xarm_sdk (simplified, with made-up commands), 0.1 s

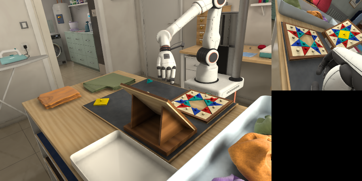R 449 15 59, 1 2 -100, 67 74 2, 11, tips 24 44 154, 25 90 157, 9 61 105, -14 57 94, -31 56 85. Base. Camera 1251 775 510, -53 -75 -40, -79 61 -10
arm.set_servo_cartesian([448.9, 15.1, 58.7, 179.1, -0.3, 138.1])
arm.set_gripper_position(66)
arm.move_thumb(24.3, 43.6, 154.4)
arm.move_index(24.8, 89.7, 156.7)
arm.move_middle(8.8, 61.4, 105.2)
arm.move_ring(-13.7, 57.0, 93.6)
arm.move_little(-30.6, 55.8, 85.0)
base.move(0.0, 0.0, 0.0)

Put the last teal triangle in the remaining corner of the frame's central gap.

arm.set_servo_cartesian([446.9, -39.9, 57.1, 180.3, -0.3, 137.2])
arm.move_thumb(24.1, 43.7, 154.4)
arm.move_index(24.8, 89.3, 156.5)
arm.move_middle(8.9, 61.6, 105.3)
arm.move_ring(-13.8, 57.5, 93.0)
arm.move_little(-30.3, 55.5, 84.4)
base.move(0.0, -0.1, 0.0)
